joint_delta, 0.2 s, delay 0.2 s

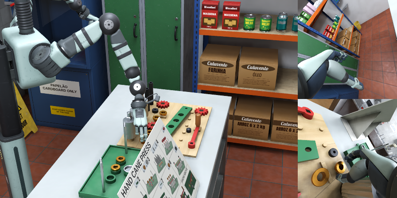R joints 125 12 -25 110 23 -15 85, 347 -507 45, 0 1 -100, -44 -90 -1, 49, tips 12 9 104, 20 70 106, 5 70 105, -8 34 55. L joints 151 54 44 119 60 0 -31, 489 276 246, 0 0 -100, -100 0 0, 81, tips 13 10 103, 18 -89 104, 3 -89 105, -11 -90 102. Torso joints 786. Base. Camera -357 -1832 1013, 43 77 -47, 87 -50 -3

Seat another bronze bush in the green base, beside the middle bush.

R478505507492501514511501t500500500i500500500m500500500r500500500 L500500500501500500500500 B500500500
